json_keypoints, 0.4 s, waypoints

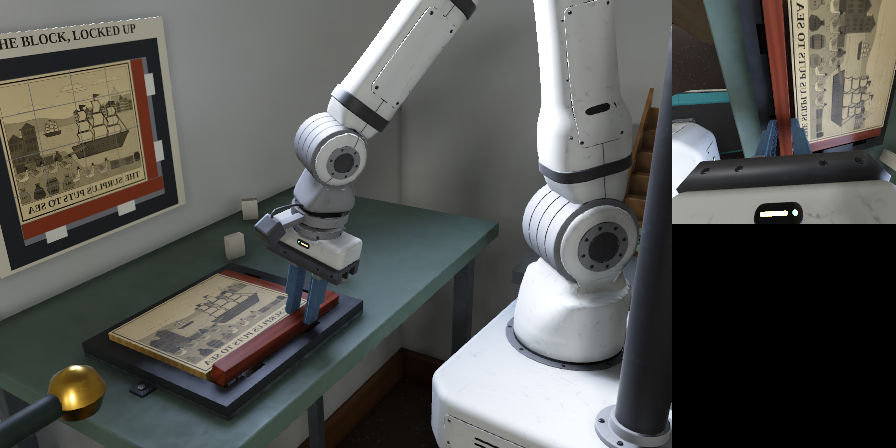R 320 254 45, 22 5 -97, 97 7 23, 19. Base. Camera -201 803 461, 60 -71 -37, -78 -63 -4
{"arm": {"points": [292.9, 247.7, 162.1, 300.6, 252.5, 40.9, 338.6, 255.4, 49.7]}, "base": [0.0, 0.0, 0.000]}

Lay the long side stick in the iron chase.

{"arm": {"points": [292.4, 251.9, 154.4, 305.2, 253.8, 34.2, 333.5, 256.3, 40.8]}, "base": [-0.1, 0.0, 0.000]}
